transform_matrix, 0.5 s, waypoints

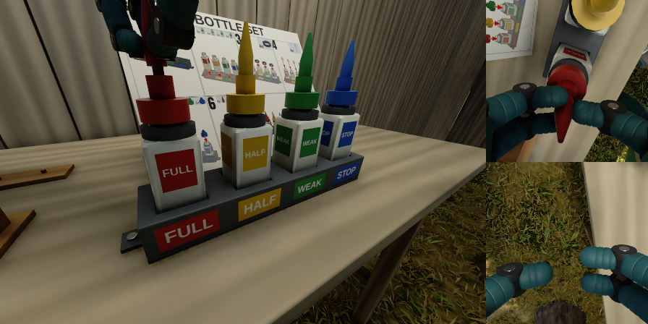R 359 -319 174, 1 1 -100, 94 34 1, 20, tips 0 -19 129, 12 18 131, -12 18 131. L 339 64 161, 2 6 -100, -72 -69 -5, 3, tips 0 11 128, 12 -8 130, -12 -9 130. Base. Head 0 25. Camera 188 0 146, 91 0 -42, 0 -100 0
right matrix: -0.341 0.940 0.006 0.359 0.940 0.341 0.009 -0.319 0.006 0.008 -1.000 0.174; gripper: 0.020; thumb: 0.000 -0.019 0.129; index: 0.012 0.018 0.131; middle: -0.012 0.018 0.131
left matrix: 0.692 -0.722 0.017 0.339 -0.722 -0.690 0.060 0.064 -0.031 -0.054 -0.998 0.161; gripper: 0.003; thumb: 0.000 0.011 0.128; index: 0.012 -0.008 0.130; middle: -0.012 -0.009 0.130
base: 0.000 0.000 0.000
head: -0.001 0.428

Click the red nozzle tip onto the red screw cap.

right matrix: -0.341 0.940 0.005 0.359 0.940 0.341 0.009 -0.319 0.007 0.008 -1.000 0.174; thumb: 0.000 -0.019 0.130
left matrix: 0.692 -0.722 0.016 0.339 -0.722 -0.690 0.059 0.065 -0.032 -0.052 -0.998 0.146; gripper: 0.000; thumb: 0.000 0.004 0.125; index: 0.012 -0.003 0.128; middle: -0.012 -0.001 0.126
